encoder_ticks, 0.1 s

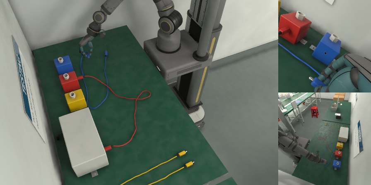R joints -121 -25 -136 114 13 14 -23, 516 -84 51, 2 23 -97, 99 -12 0, 8, tips 11 28 104, 17 48 105, 3 49 105. Torso joints 461. Base. Camera 653 960 940, -25 -59 -77, -92 40 -1
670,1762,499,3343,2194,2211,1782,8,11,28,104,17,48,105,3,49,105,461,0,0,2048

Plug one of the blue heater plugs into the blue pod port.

514,1827,357,3374,2127,2151,2018,0,13,43,99,17,39,101,4,44,102,461,0,0,2048
